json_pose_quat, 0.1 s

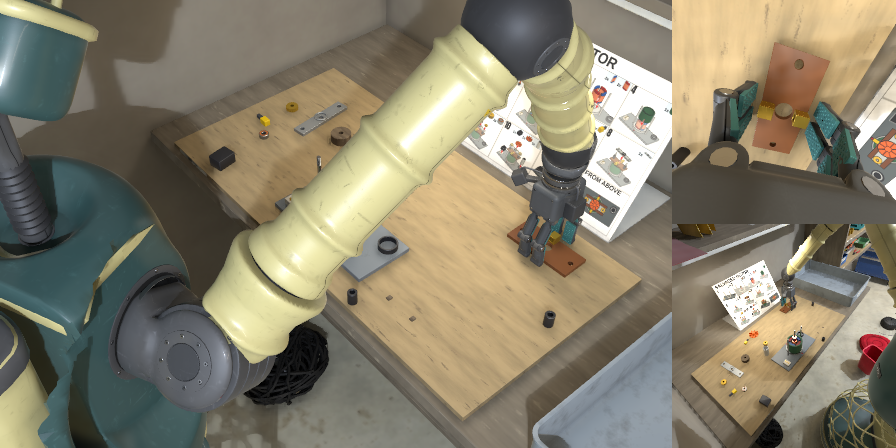R 678 -502 31, 0 0 -100, 91 -41 0, 74. Base. Camera -371 -651 1068, 62 35 -70, 46 -89 -3
{"arm": {"position": [0.678, -0.502, 0.031], "rotation": [0.002, 0.838, 0.545, -0.002], "gripper": 0.074}, "base": [0.000, 0.000, 0.000]}

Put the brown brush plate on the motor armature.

{"arm": {"position": [0.678, -0.503, 0.030], "gripper": 0.034}}
